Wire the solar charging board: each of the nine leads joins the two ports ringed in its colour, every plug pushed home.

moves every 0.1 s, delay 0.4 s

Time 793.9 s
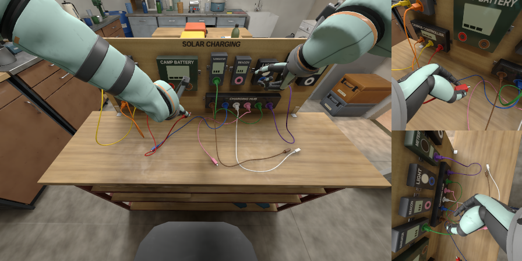C550 R543553342441538571553585499013t512522604i513557605m505537562e611507262 L487585338564570533572462442004t514472604i513449605m506462553e436494282 E500542

R448514511501500510500 L480481516496479479500
R449514511501500510500 L483484516496479479500t501486495i502514495e477512498
R449514512501500510500 L486490516496480480500t502483494i503517494e479517503
R449514512500500509500 L489507522498486486500t502485495i502515495
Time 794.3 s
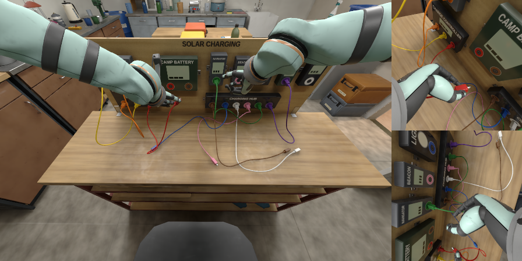C550 R517561349435528571539592499013t512522604i513557605m505537562e594506280 L478575347569548554568432473004t513472604i513449605m506462553e415499280 E500542

R452513511500500509500 L492522527500494494500t501488496i501512496
R461511509501500508500 L497523524500498498500t501486495i500514494
R473507506501500506500 L500516518t502484494i502517493
R485503502501500504500 L502509509t502481493i503519492
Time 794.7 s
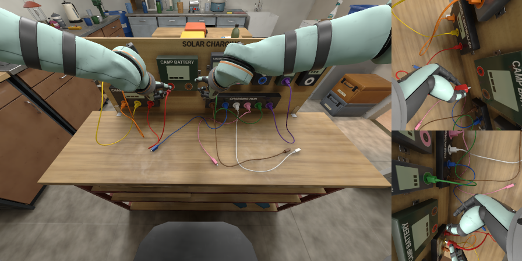C550 R497566353432520571528596499013t512522604i513557605m505537562e582510290 L471571355564534569552415493004t513472604i515449605m506462553e408503280 E500542

R492500500 L502503503t502488496i502512496
L501500500t502489496i502511496
hold
hold
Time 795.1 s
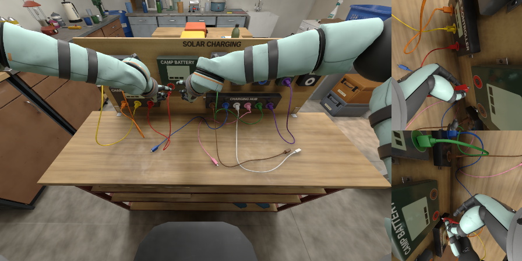C550 R482571357431513571518598499013t512522604i513557605m505537562e569519297 L470581365563532571549413495004t513472604i513449605m506462553e410511287 E500542

hold
hold
hold
hold
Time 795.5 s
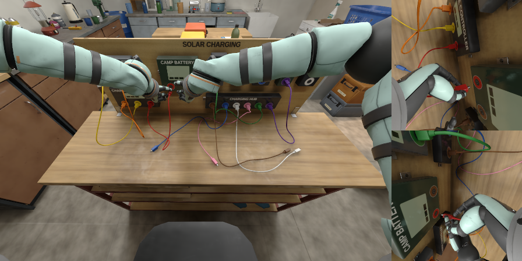C550 R480571357431512571517599500013t512522604i513557605m505537562e568519298 L470581366563532571550413495004t514472604i513449605m506462553e411512288 E500542

hold
hold
R502499498
hold
